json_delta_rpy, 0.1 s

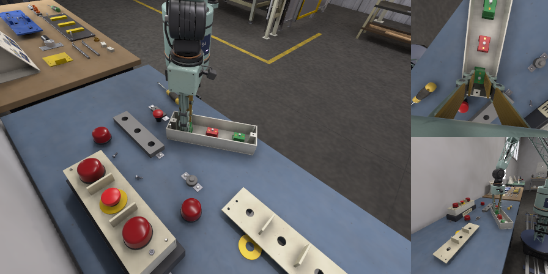R 568 -521 57, 0 -1 -100, 57 -82 1, 29. Base. Camera 968 -883 569, -43 52 -74, 71 70 8

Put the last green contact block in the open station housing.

{"arm": {"position": {"x": 0.4, "y": -0.2, "z": -2.4}, "grip": 0.10}}
